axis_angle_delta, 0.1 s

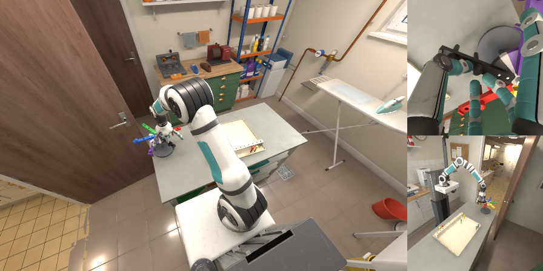R 617 166 210, 1 1 -100, 100 -1 1, 23, tips 0 -19 144, 92 -30 144, 12 16 145, -11 15 145, -93 -30 144. Base. Camera 14 159 932, 58 -25 -78, -39 -92 0

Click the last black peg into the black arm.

position: -1.2 -3.1 2.3; rotation: -0.01 0.01 -1.00 6.8; gripper: 3.1; thumb: 0.0 -0.3 0.1; index: 1.6 -0.5 -1.1; middle: 0.2 0.3 0.2; ring: -0.3 0.4 0.1; little: -1.7 -0.6 -1.2
base: 0.0 0.0 0.0
